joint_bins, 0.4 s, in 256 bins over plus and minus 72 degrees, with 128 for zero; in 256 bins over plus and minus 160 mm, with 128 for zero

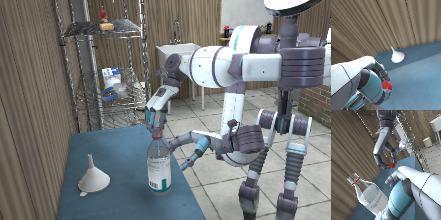R joints 44 -2 -25 112 105 113 -51, 677 -227 124, 74 -53 -40, -58 -81 0, 102, tips 21 -3 153, 30 119 155, 6 119 154. L joints 122 -9 -96 95 60 -88 101, 574 -368 156, 1 0 -100, -99 11 -1, 24, tips 22 -37 152, 34 -81 154, 9 -82 153. Torso joints 471. Camera 1364 171 638, -78 -49 -39, -52 85 -4

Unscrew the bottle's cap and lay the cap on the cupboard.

115 131 117 140 124 119 126 219 128 128 128 128 128 128 128 128 128 105 127 129 128 106 125 120 21 128 128 128 128 128 128 128 128 128 127
